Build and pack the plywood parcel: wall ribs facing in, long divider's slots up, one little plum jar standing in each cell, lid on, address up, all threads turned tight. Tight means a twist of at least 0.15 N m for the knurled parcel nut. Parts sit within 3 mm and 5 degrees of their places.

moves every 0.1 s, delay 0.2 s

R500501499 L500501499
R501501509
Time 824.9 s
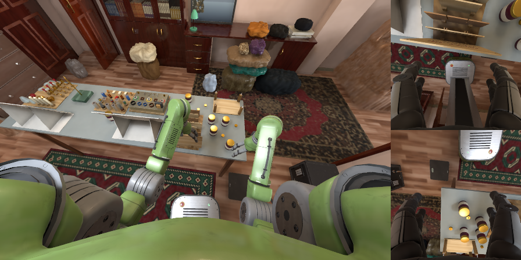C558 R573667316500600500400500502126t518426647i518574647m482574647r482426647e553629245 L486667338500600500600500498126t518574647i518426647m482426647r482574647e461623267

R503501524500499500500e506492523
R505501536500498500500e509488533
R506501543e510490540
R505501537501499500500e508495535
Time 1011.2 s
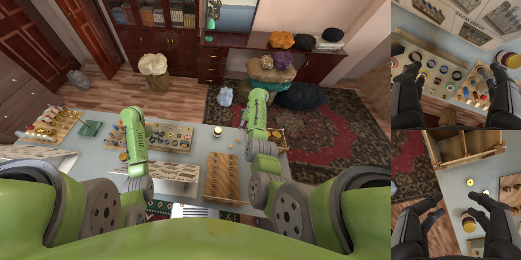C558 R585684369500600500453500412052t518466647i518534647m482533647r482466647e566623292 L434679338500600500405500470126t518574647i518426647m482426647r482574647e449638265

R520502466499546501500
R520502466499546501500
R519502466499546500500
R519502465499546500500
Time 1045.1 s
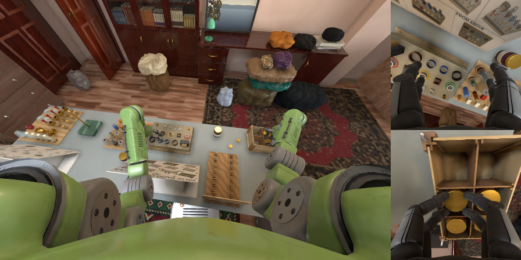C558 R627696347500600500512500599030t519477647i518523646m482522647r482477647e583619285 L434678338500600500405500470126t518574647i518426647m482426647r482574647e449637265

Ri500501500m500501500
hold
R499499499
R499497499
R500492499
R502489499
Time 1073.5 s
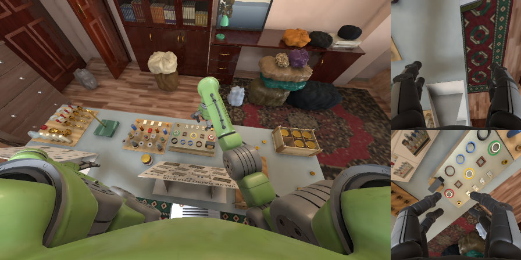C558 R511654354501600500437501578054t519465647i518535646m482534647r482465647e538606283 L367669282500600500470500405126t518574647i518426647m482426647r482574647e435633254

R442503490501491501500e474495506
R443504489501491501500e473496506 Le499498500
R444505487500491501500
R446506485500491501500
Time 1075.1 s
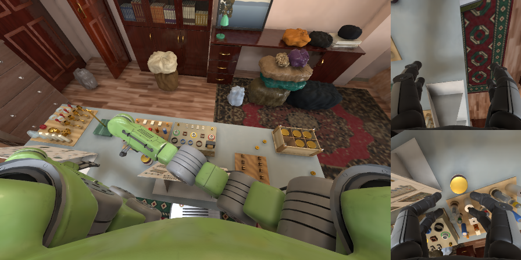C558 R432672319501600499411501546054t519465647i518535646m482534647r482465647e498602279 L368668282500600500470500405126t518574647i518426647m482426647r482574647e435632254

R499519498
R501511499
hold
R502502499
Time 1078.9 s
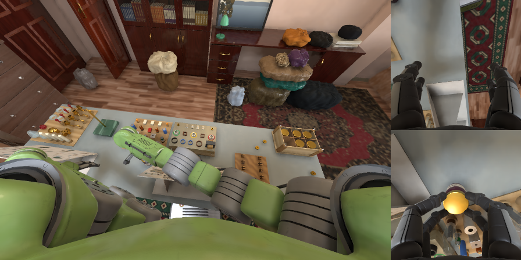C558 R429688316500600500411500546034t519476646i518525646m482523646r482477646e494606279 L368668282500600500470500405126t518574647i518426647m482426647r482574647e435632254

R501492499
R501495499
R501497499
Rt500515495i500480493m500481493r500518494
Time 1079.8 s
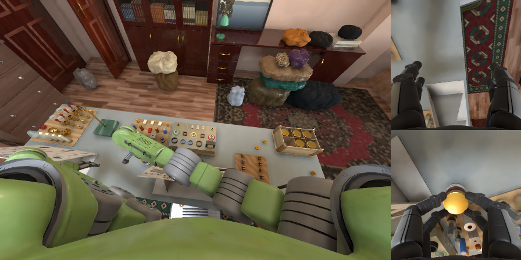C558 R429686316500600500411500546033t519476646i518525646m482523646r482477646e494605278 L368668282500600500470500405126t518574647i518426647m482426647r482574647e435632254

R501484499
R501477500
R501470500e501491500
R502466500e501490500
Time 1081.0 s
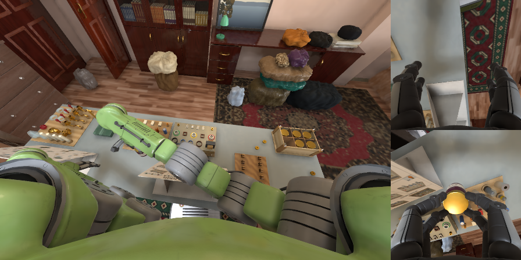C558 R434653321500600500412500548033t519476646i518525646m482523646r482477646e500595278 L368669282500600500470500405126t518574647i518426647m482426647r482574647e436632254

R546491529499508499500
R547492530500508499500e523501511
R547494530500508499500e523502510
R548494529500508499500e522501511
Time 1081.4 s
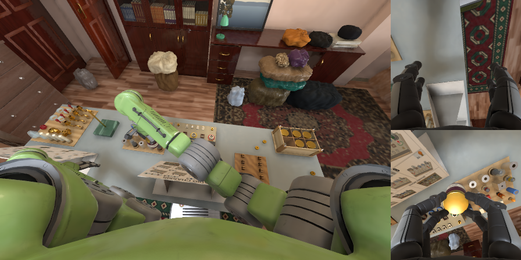C558 R449648331500600500417500555033t519476646i518525646m482523646r482477646e507595281 L368668282500600500470500405126t518574647i518426647m482426647r482574647e435632254

R549494527500508499500
R550496523500508500500
R551498519500509500500
R554499515500509499500
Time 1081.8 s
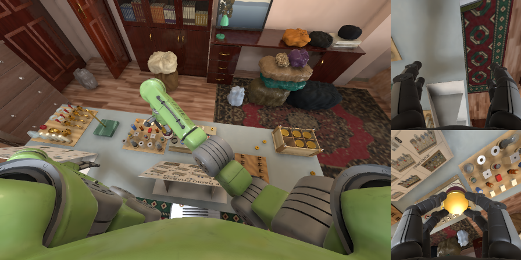C558 R470646343499600500425500566033t519476646i518525646m482523646r482477646e520597284 L368669282500600500470500405126t518574647i518426647m482426647r482574647e435632253

R555500511500509499500
R555501509500509500500
R556502509500509499500
R556501510500509499500
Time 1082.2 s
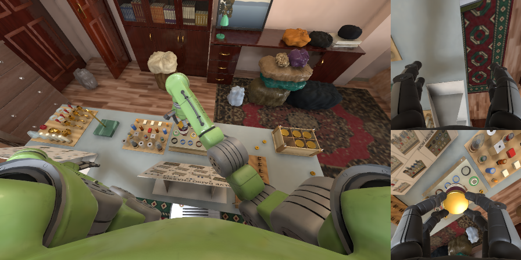C558 R490646349499600500433500574033t519476646i518525646m482523646r482477646e528598284 L368669282500600500470500405126t518574647i518426647m482426647r482574647e435632253

R556501509500509499500e521504499
R556502509500509499500
R556502508500509499500
R556502507500509500500
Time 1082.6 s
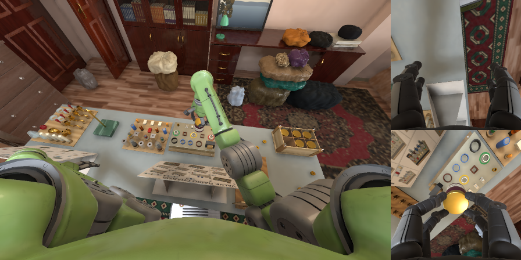C558 R515646353500600500444500583033t519476646i518525646m482523646r482477646e540601282 L367668282500600500470500405126t518574647i518426647m482426647r482574647e435632254

R556503504500509500500
R556505501500509499500i501475491m501476491r501523491
R556506498500509499500i501475491m501476491r501523491
R556506497500509499500i501475491m501476491r501523491
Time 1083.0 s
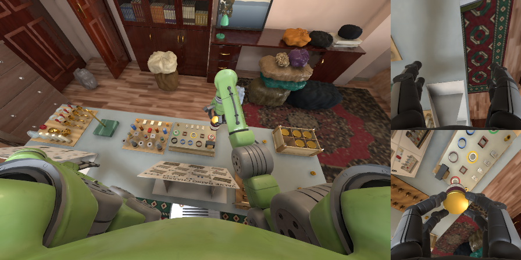C558 R535647356499600500454500589033t519476646i518525646m482523646r482477646e546601281 L367668282500600500470500405126t518574647i518426647m482426647r482574647e434632253

R556507496500509499500i501475491m501477491r501523491
R556507496500508499500t499518494i501475491m501477491r501523491
R556507495500508500500i501475491m501477491r501523491
R556506496500509500500i501475491m501477491r501523491
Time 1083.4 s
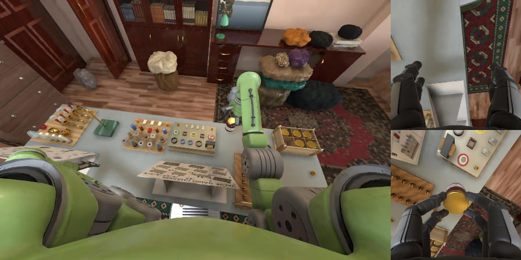C558 R558649355500600500465500594033t519476646i518525646m482523646r482477646e554603280 L367668282500600500470500405126t518574647i518426647m482426647r482574647e434632254

R556506496500509499500i501475491m501477491r501523491
R556507496500509499500i502475491m502477491r502523491
R556506496501508499500i502476491m502477491r502522491
R555506496501508499500i502476491m502477491r502522491
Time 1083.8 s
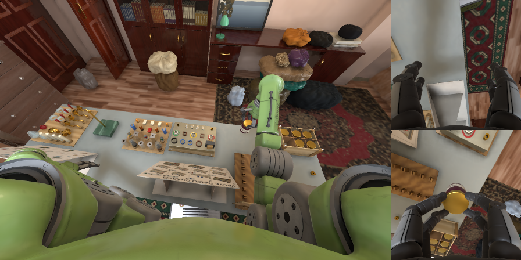C558 R584653353499600499479501598033t519476646i518525646m482523646r482477646e563604281 L367668282500600500470500405126t518574647i518426647m482426647r482574647e434632254

R555505494500508499500i502476491m502477491r502522491
R555504492500508499500i502476491m502477491r502522491
R555503490501508499500i502476491m502478491r502522491
R555503488501508499500i502476491m502478491r502522491
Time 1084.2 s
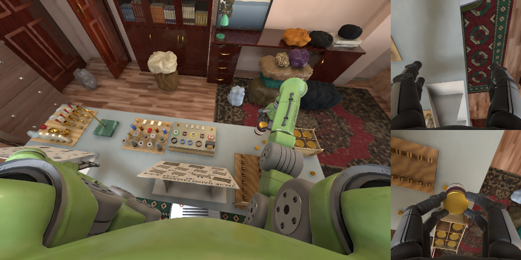C558 R606655351499600499490501600033t519476646i518525646m482523646r482478645e573604283 L367668282500600500470500405126t518574647i518426647m482426647r482574647e434632254

R554502487500508499500i502476491m502477491r502522491
R554502487500508499500i502476491m502477491r502522492
R553502487501508499500i502476491m502477491r502522492
R552503487501507499500i502476491m502478491r502522492
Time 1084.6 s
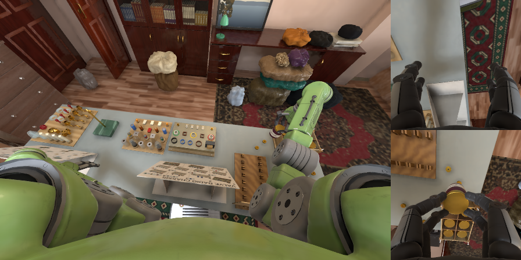C558 R629656346499600499502501600033t519476646i518525646m482523646r482478645e584602285 L367668282500600500470500405126t518574647i518426647m482426647r482574647e434632254

R546504488500506499500i502476491m502478491r502522491
R536507490500505499500t499517494i502476492m502478492r502522492
R523509494501504499500i502476492m502478492r502522492
R512510497i502476491m502478491r502522492
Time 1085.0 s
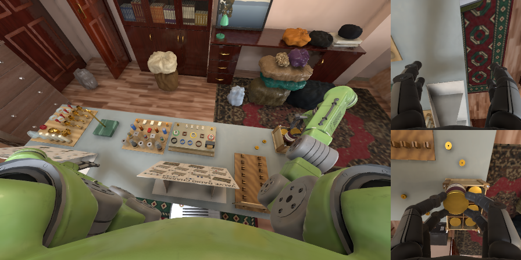C558 R648658342499600499511501599033t519476646i518525646m482523646r482478645e594600287 L367668282500600500470500405126t518574647i518426647m482426647r482574647e434632254

R504508499i502476491m502477492r502522492
R500505499i502476491m502478492r502521492
Ri502476491m502478491r502521492
Ri502476491m502477491r502521492e501512502
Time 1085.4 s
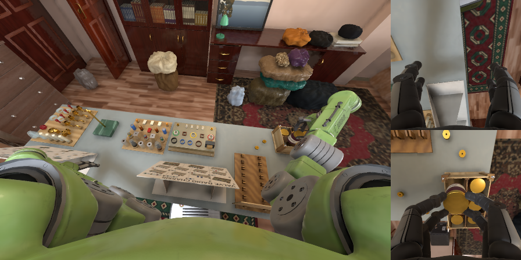C558 R652662341500600500513500599033t519476646i518525646m482523646r482478645e597601287 L367668282500600500470500405126t518574647i518426647m482426647r482574647e434632254

R499500499i502476491m502478491r502521492
Ri502476491m502478491r502521492
Ri502476491m502478491r502521492
Ri502476491m502478491r502521492
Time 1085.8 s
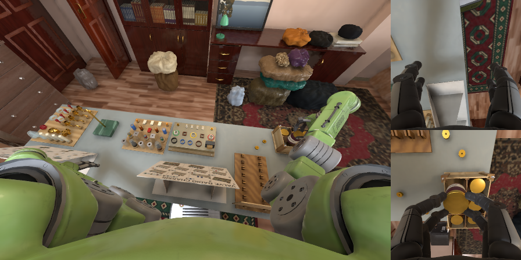C558 R651662341500600500513500599033t519476646i518525646m482523646r482478645e596602287 L367668282500600500470500405126t518574647i518426647m482426647r482574647e434632254

Ri502476491m502478491r502521492
Ri502476491m502478491r502521492
Ri502476491m502478491r502521492
R498499499i502476491m502478491r502521492
Ri502476491m502478491r502521492
Ri502476491m502478491r502521492
Ri502476491m502478491r502521492
Ri502476491m502478491r502521492
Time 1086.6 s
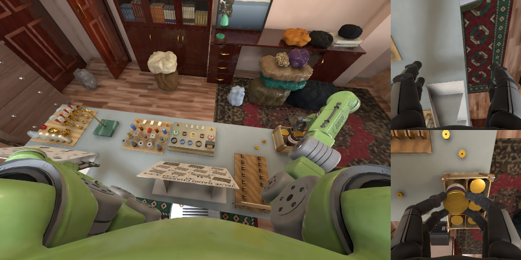C558 R651662341500600500512500599033t519476646i518525646m482523646r482478645e596602287 L367668282500600500470500405126t518574647i518426647m482426647r482574647e434632254

R499500499i502476491m502478491r502521492
R499504499i502476491m502478491r502521492
R499509499i502476491m502478491r502521492
R499515499i502476491m502478491r502521492
R499519500i502476491m502478491r502521492
R499525499i502476491m502478491r502521492
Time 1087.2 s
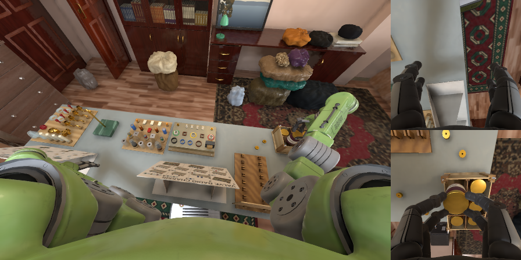C558 R651665341500600500512500599033t519476646i518525646m482523646r482478645e596604287 L367668282500600500470500405126t518574647i518426647m482426647r482574647e434632254

R500528499i502476491m502478491r502521492
R500528499i502476491m502478491r502521492
R499526499i502476491m502478491r502521492
R499521499i502476491m502478491r502521492
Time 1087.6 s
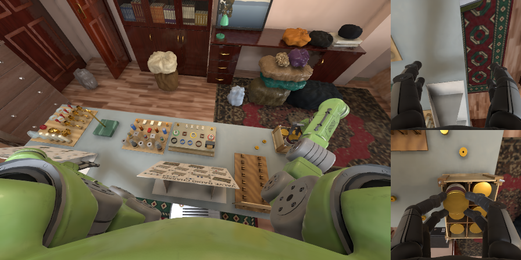C558 R651675341500600500512500599033t519476646i518525646m482523646r482478645e597608287 L367668282500600500470500405126t518574647i518426647m482426647r482574647e434632254

R499516499i502476491m502478491r502521492
R500510499i502476491m502478491r502521492
R499506499i502476491m502478491r502521492
Ri502476491m502478491r502521492
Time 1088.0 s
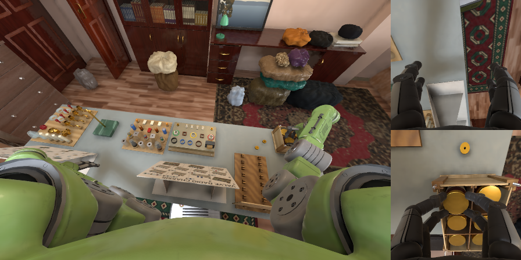C558 R651684341500600500512500599033t519476646i518525646m482523646r482478645e597610287 L367668282500600500470500405126t518574647i518426647m482426647r482574647e434632253

R499501499i503476491m503477492r503521492
Ri503476491m503477491r503521492
Ri503476491m503477491r503521492
Ri503476491m503477491r503521492
Ri503476491m503478491r503521492
Rt499514495i503480493m503481493r503517494
Rt499510497i503485496m503487496r503512497
Rt499507498i503490497m503491498r503507498
Rt499505498i503493498m503494498r503504499
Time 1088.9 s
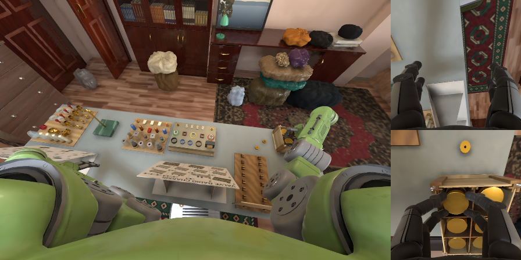C558 R651685341500600500512500599033t519476646i518525646m482523646r482478646e597610287 L367668282500600500470500405126t518574647i518426647m482426647r482574647e434632254

Rt499503499i502495499m502495499r502502500
Rt500502500i502496499m502497499r502500500
Rt500502500i502497499m502497499r501499500
Rt500501500i501498499m501498499r501499500
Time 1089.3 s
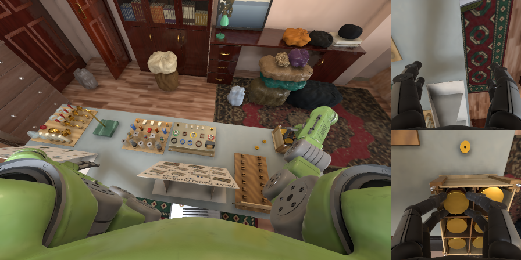C558 R651685341500600500512500599035t518475646i518526646m482525646r482477646e597610287 L367668282500600500470500405126t518574647i518426647m482426647r482574647e434632253

Ri501498499m501499499r501498500
Ri501499500m501499500
Ri501499500m501499500
Rt499500500m501499500
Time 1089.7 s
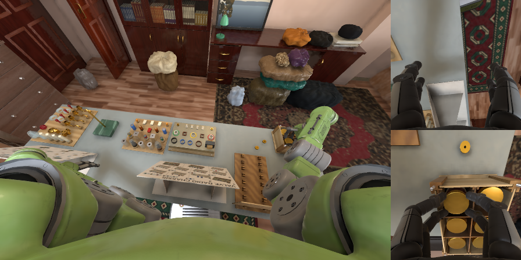C558 R651685341500600500512500599036t518475646i518527646m482526646r482477646e597610287 L367668282500600500470500405126t518574647i518426647m482426647r482574647e434632253

Rt500499500i500499500m500499500r500499500
Ri500501500m500500499
Rt500498500m500501500r500498500
Rt500498500i500502500
Rm500501500
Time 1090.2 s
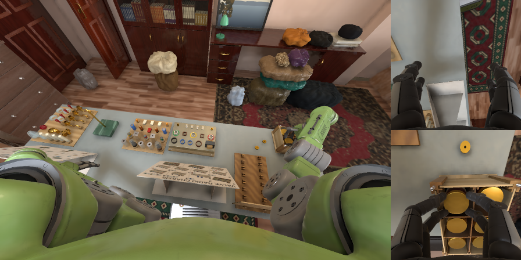C558 R651685341500600500512500599036t518475646i518527646m482527646r482477646e597610287 L367668282500600500470500405126t518574647i518426647m482426647r482574647e434632254

hold
Ri500502500r500497501
R499500499t500497501m500501500r500496501
Ri500503500
Rt500496501m500502500
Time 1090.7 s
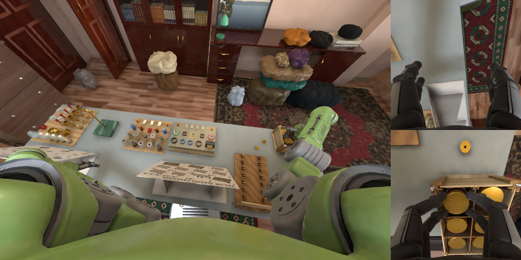C558 R651685341500600500512500599036t518475646i518527646m482527646r482477645e597610287 L367668282500600500470500405126t518574647i518426647m482426647r482574647e434632254

R499500498m500501500r500496500
Rt501496500
Ri500503500r500496500
Rm500499500r500496501e500508501
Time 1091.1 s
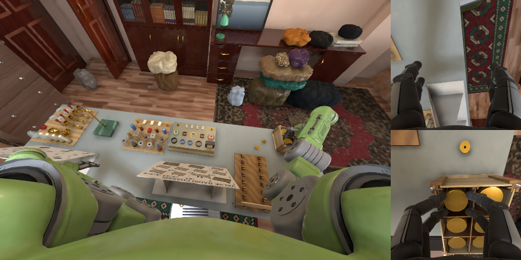C558 R651684341500600500512500599038t518474646i518528646m482528646r482475646e597610287 L367668282500600500470500405126t518574647i518426647m482426647r482574647e434632254

Rt501496501e500508501
hold
Ri500502501
Rt500500501i500499501m500498501r500499501
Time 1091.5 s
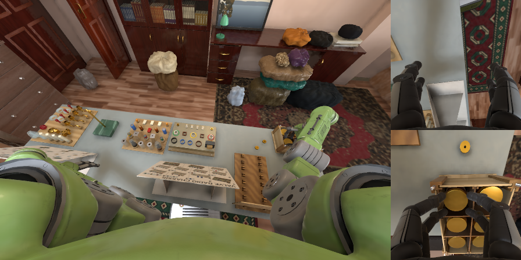C558 R651684341500600500512500599039t519474646i518529646m482527646r482474646e596612287 L367668282500600500470500405126t518574647i518426647m482426647r482574647e434632253

R498500499m500499500
R497500499t500505499i500493499m500493499r500507499
R498502500t500510497i500485496m500485496r500514496
R499503500t500499500i500498500m500500501r500499500
R499503500
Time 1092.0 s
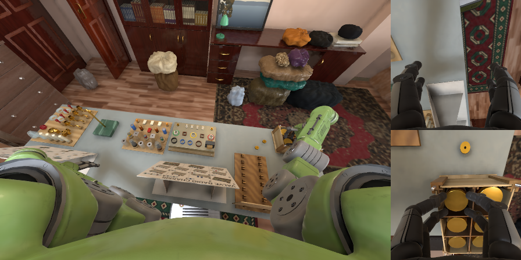C558 R650684341500600500512500599029t518478646i518523645m482521645r482479645e596612287 L367668282500600500470500405126t518574647i518426647m482426647r482574647e434632254

Ri500503502m500505502r500495502
Ri500502501m500504501r500497501
Rt500498501m500502500
Rt500502501i500496500m500496500r500502501
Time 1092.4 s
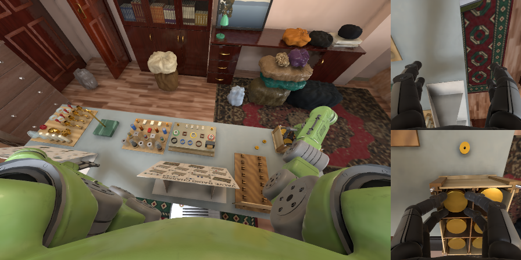C558 R650685342500600500512500599033t518476646i518525647m482525647r482476646e597612287 L367668282500600500470500405126t518574647i518426647m482426647r482574647e434632254

Rt500504501i500494500m500494500r500504501
Rt500505500r500504500
Rt500502499i500498499m500497499r500502499
Rt500508497i500489496m500488496r500511496
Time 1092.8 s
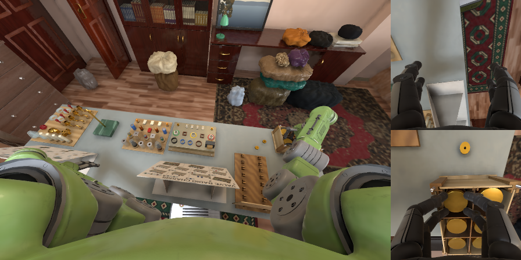C558 R650685342500600500512500599028t518478647i518522647m482522648r482478647e597612288 L367668282500600500470500405126t518574647i518426647m482426647r482574647e434632254

R500502499t500508497i500488496m500487496r500512496
Rt500508498i500487496m500486496r500514496
Rt500509497i500485495m500485495r500515495
Ri500484495m500484494r500517495
Rt500510497i500482494m500482494r500518494
R500501499t500511496i500481493m500481493r500519493
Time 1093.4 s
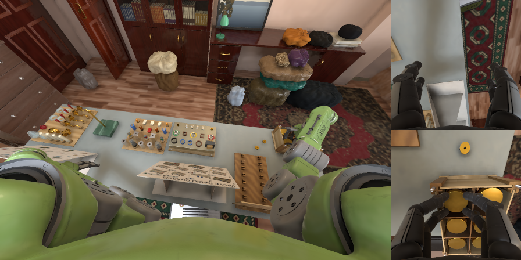C558 R651685341500600500512500599025t519481646i518522647m482521647r482478647e597612287 L367668282500600500470500405126t518574647i518426647m482426647r482574647e434632254

R500499499t499512496i500480493m500480493r500521493
R500497499t499513495i500479492m500479492r500522492
R501497499t499514495i500477491m500478491r500523491
R502498499t499515494i500476490m500476490r500524490
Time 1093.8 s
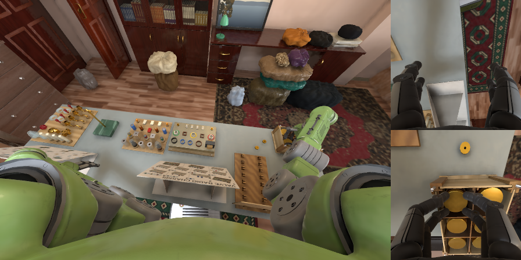C558 R650684341500600500512500599025t519481646i518521647m482521647r482478647e597612287 L367668282500600500470500405126t518574647i518426647m482426647r482574647e434632254

R501500499
R500501499i500477491m500477491
Rt499514495r500523491
R500500499m500478491
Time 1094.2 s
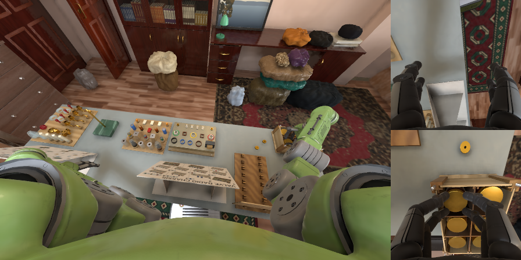C558 R651684341500600500512500599025t519481646i518521647m482520647r482478647e597611287 L367668282500600500470500405126t518574647i518426647m482426647r482574647e434632254

Ri500478491
hold
Rt499513495i500479492m500479492r500522492
Rt499508497i500485495m500486495r500516495
Rt499500499i500496498m500497498r500505498
Rt499495500i500503499m500504499r500498499
Rt499494501i500504500m500505500r500497500
Rt500494501i500505500m500506500r500496500
Rt500498500i500503500m500503500r500498500
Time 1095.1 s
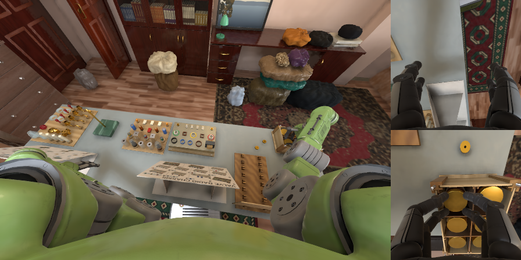C558 R651684341500600500512500599030t518477646i518523646m482523646r482477646e597611287 L367668282500600500470500405126t518574647i518426647m482426647r482574647e434632254

R500499499i500501500m500501500
R500496499r500499500
R499490499e499500500 Le499497500
R498486501
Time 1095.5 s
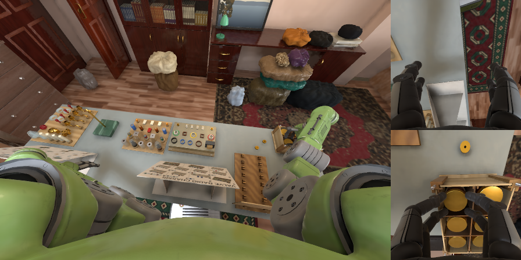C558 R651683341500600500512500599035t518475646i518526646m482525646r482475646e597611287 L367668282500600500470500405126t518574647i518426647m482426647r482574647e434632254

R493483506
R486482514
R476484526
R469487535
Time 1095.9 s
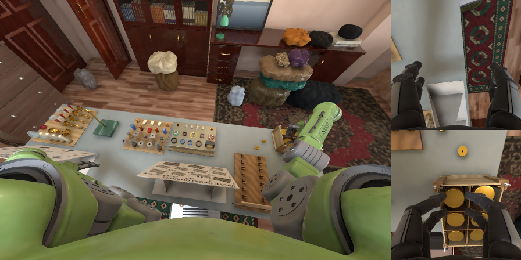C558 R648677344500600500512500599035t518475646i518525646m482525646r482475646e595610288 L367668282500600500470500405126t518574647i518426647m482426647r482574647e434632254

R466490538
R470493533
R479495522
R489497511
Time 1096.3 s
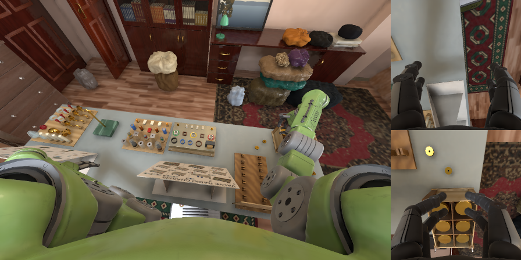C558 R636672358500600500512500599035t518475646i518525646m482525646r482475646e591605296 L367668282500600500470499405126t518574647i518426647m482426647r482574647e434632253

R496499504
hold
hold
hold
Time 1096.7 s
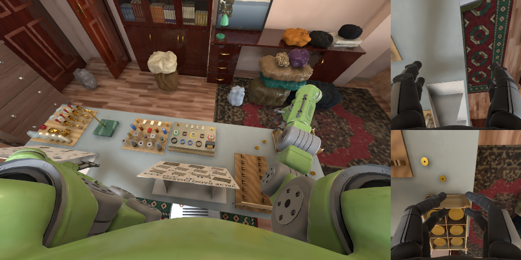C558 R633671362500600500513500599035t518475646i518525646m482525646r482475646e590604298 L367668282500600500470500405126t518574647i518426647m482426647r482574647e434632253

hold
hold
hold
R500501499
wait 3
B499495500
B498483500
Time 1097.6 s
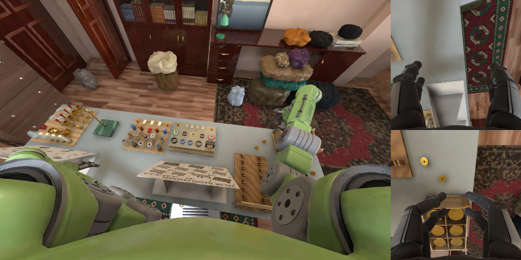C558 R633671362500600500512500599035t518475646i518525646m482525646r482475646e590604298 L367668282500600500470500405126t518574647i518426647m482426647r482574647e434632253

B496469500
B495460500
B495460499
B496468499
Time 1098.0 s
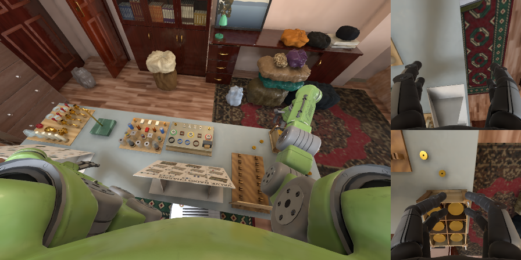C558 R635671362500600500512500599035t518475646i518525646m482525646r482475646e593604298 L369669282500600500470500405126t518574647i518426647m482426647r482574647e437631253

B498484500
hold
hold
hold
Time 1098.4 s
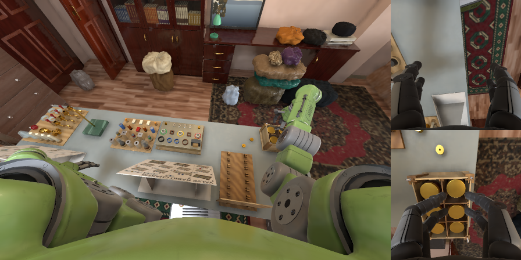C558 R630673362499600500513500599035t518475646i518525646m482525646r482475646e585604299 L364666282499600500470499405126t518574647i518426647m482426647r482574647e429632254

hold
hold
hold
hold
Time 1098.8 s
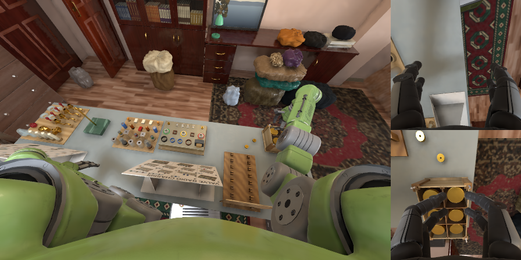C558 R634670362501600500512500599035t518475646i518525646m482525646r482475646e592604298 L368669282500600500470500405126t518574647i518426647m482426647r482574647e437631253

hold
hold
hold
R498511499
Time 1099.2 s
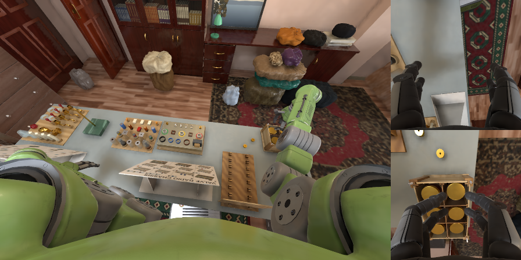C558 R632672362500600500512500599035t518475646i518525646m482525646r482475646e589604298 L367667282499600500470499405126t518574647i518426647m482426647r482574647e433632254

R499522499
R500523499
R500516500
R499515499
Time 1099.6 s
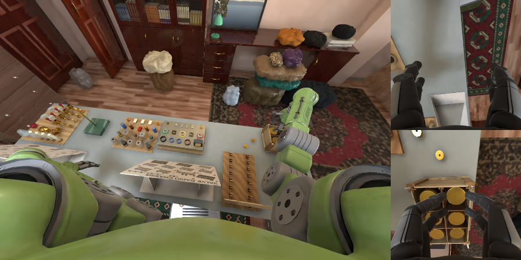C558 R633677362500600500513500599035t518475646i518525646m482525646r482475646e590606298 L367668282500600500470500405126t518574647i518426647m482426647r482574647e434632254

R498517499
R499513499
R499509499
Ri500501501
